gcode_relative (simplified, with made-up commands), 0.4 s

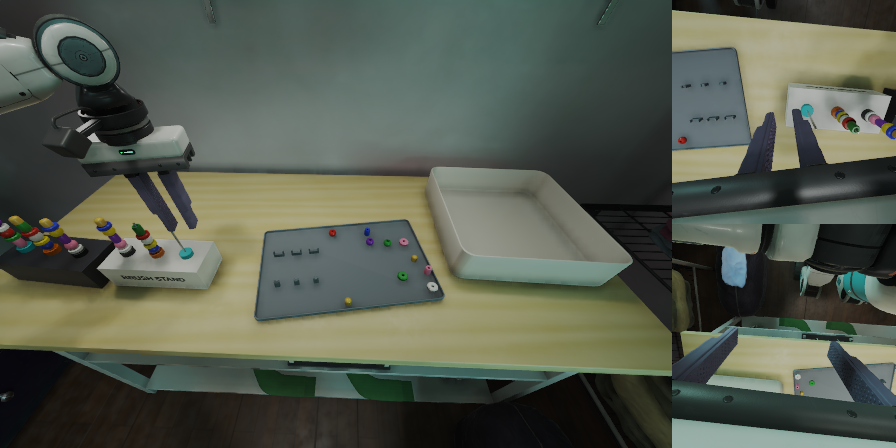R 201 -280 355, 0 0 -100, 0 100 0, 128. L 444 327 197, 0 1 -100, -30 96 1, 24. Base. Camera 151 9 505, 71 8 -70, 11 -99 0

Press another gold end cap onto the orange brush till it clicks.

T2 G91 G1 X-5.4 Y-82.8 Z-37.7
